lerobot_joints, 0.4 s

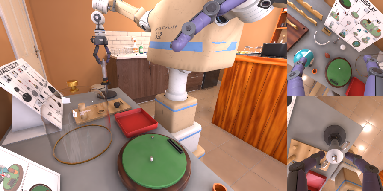R joints 135 51 -132 125 -71 19 -48, 316 -347 1017, -1 0 -100, -90 -43 1, 45, tips 0 -32 146, 0 30 146. L joints 19 112 3 140 -66 2 -87, 345 436 1114, 55 3 -83, 54 -78 33, 126, tips 0 75 146, 0 -74 147. Torso joints 535. Base. Camera 520 516 1139, -46 -80 -39, -87 50 1
{"right_j1.pos": 135.1, "right_j2.pos": 51.0, "right_j3.pos": -132.1, "right_j4.pos": 125.3, "right_j5.pos": -70.5, "right_j6.pos": 18.6, "right_j7.pos": -48.0, "right_grip.pos": 36, "right_thumb_x.pos": 0.0, "right_thumb_y.pos": -31.6, "right_thumb_z.pos": 146.3, "right_index_x.pos": 0.0, "right_index_y.pos": 30.4, "right_index_z.pos": 146.1, "left_j1.pos": 19.1, "left_j2.pos": 112.3, "left_j3.pos": 2.5, "left_j4.pos": 139.9, "left_j5.pos": -66.3, "left_j6.pos": 2.4, "left_j7.pos": -87.0, "left_grip.pos": 100, "left_thumb_x.pos": 0.0, "left_thumb_y.pos": 74.6, "left_thumb_z.pos": 146.0, "left_index_x.pos": 0.0, "left_index_y.pos": -74.1, "left_index_z.pos": 146.5, "t1.pos": 534.7, "forward.pos": 0.0, "left.pos": 0.0, "turn_left.pos": 0.0}

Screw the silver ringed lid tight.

{"right_j1.pos": 135.1, "right_j2.pos": 51.0, "right_j3.pos": -132.1, "right_j4.pos": 125.3, "right_j5.pos": -70.5, "right_j6.pos": 18.5, "right_j7.pos": -47.9, "right_grip.pos": 27, "right_thumb_x.pos": 0.0, "right_thumb_y.pos": -25.3, "right_thumb_z.pos": 146.3, "right_index_x.pos": 0.0, "right_index_y.pos": 24.8, "right_index_z.pos": 146.4, "left_j1.pos": 19.1, "left_j2.pos": 112.3, "left_j3.pos": 2.5, "left_j4.pos": 139.9, "left_j5.pos": -66.3, "left_j6.pos": 2.4, "left_j7.pos": -87.0, "left_grip.pos": 100, "left_thumb_x.pos": 0.0, "left_thumb_y.pos": 74.6, "left_thumb_z.pos": 146.0, "left_index_x.pos": 0.0, "left_index_y.pos": -74.1, "left_index_z.pos": 146.5, "t1.pos": 534.7, "forward.pos": 0.1, "left.pos": 0.2, "turn_left.pos": 0.0}
